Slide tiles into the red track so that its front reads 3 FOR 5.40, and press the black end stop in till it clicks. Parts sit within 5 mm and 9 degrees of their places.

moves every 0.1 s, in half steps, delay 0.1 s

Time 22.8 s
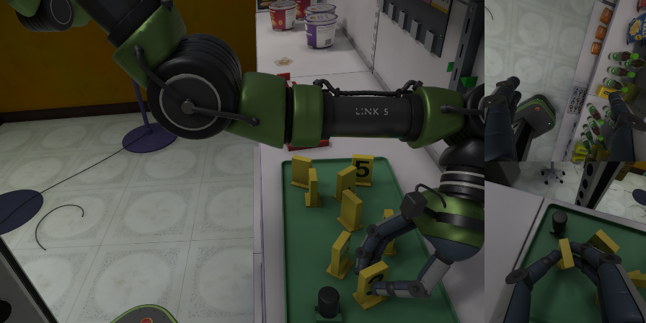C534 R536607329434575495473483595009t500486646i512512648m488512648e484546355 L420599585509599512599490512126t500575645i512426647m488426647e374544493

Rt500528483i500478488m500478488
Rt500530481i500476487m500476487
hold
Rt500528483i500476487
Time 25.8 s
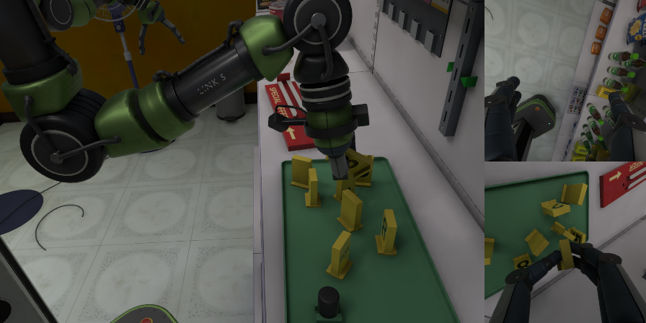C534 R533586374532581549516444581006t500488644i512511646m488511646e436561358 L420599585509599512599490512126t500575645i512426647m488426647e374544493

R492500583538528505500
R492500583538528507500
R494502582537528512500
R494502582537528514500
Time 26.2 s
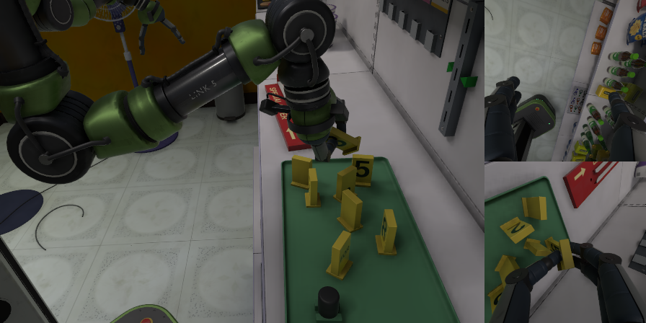C534 R532586389539570560529429564006t500488644i512511646m488511646e433561358 L420599585509599512599490512126t500575645i512426647m488426647e374544493

R494502582535528519500
R494502585532526521500
R494504585531526526500
R495504586528524529500
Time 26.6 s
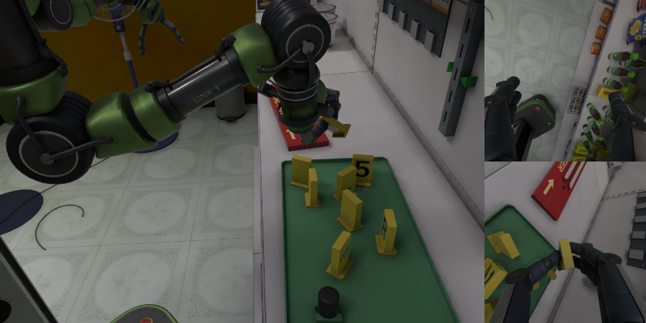C534 R531587403543562566546423543006t500488644i512511646m488511646e434561359 L420599585509599512599490512126t500575645i512426647m488426647e374544493

R495504586528522531500t500527484i500475487m500475487
R496504588525522534500
R494506588522520537500
R495506589519520540500
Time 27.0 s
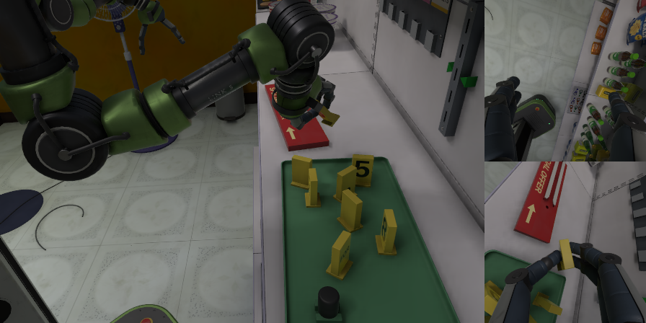C534 R531587419541559569565428524006t500488644i512511646m488511646e439560360 L420599585509599512599490512126t500575645i512426647m488426647e374544493

R495506589517518540500
R496506590514516543500
R496508590511514543500
R496512588507514544500
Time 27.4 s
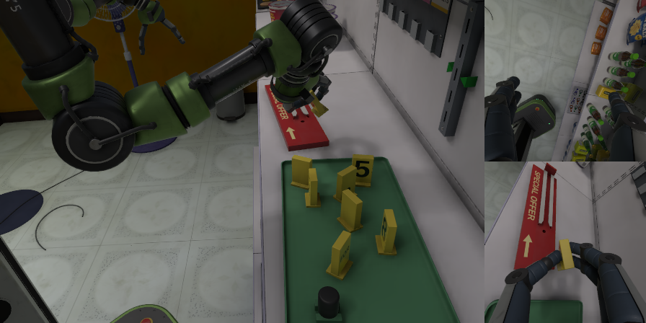C534 R530589434534562571582444510006t500488644i512511646m488511646e448559365 L420599585509599512599490512126t500575645i512426647m488426647e374544493

R497524574502514545500
R498536558497514545500
R498546535494514542500
R498550518494512540500
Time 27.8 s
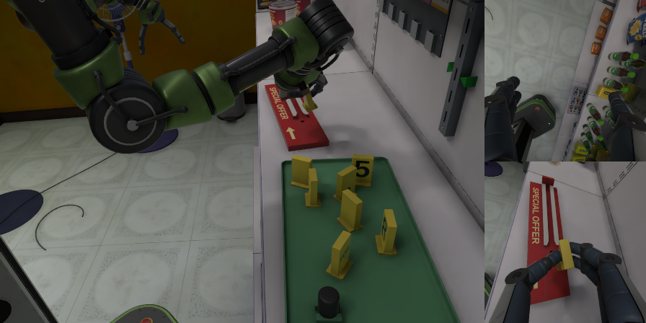C534 R529594447523569569594467502006t500488644i512511646m488511646e457557371 L420599585509599512599490512126t500575645i512426647m488426647e374544493

R499546507494510531500
R500536500496508521500
R500522497497504511500
hold
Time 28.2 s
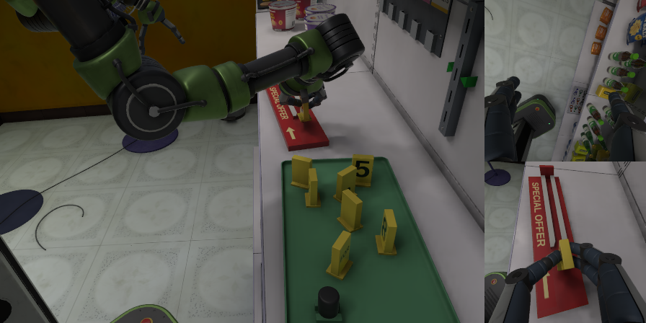C534 R529602449514575565599485497006t500488644i512511646m488511646e461555373 L420599585509599512599490512126t500575645i512426647m488426647e374544493

hold
R497500497
hold
hold
R500508500
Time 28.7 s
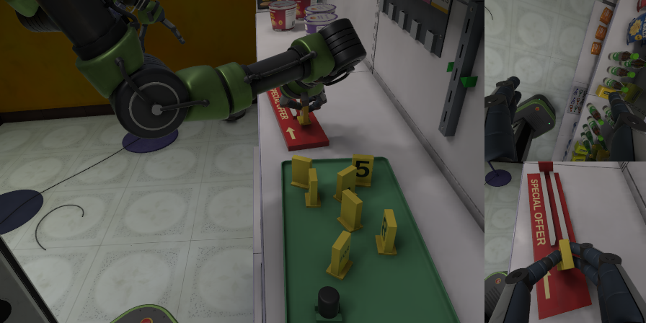C534 R529602449513575565599485497006t500488644i512511646m488511646e462555373 L420599585509599512599490512126t500575645i512426647m488426647e374544493

R499516504
R500520511
R498514518
R497508523
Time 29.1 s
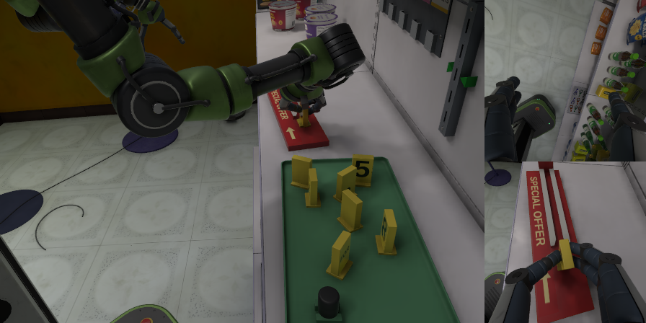C534 R529605450513575565599485497006t500488644i512511646m488511646e462554374 L420599585509599512599490512126t500575645i512426647m488426647e374544493

R496506524
R497506528
R496504530
R496504530
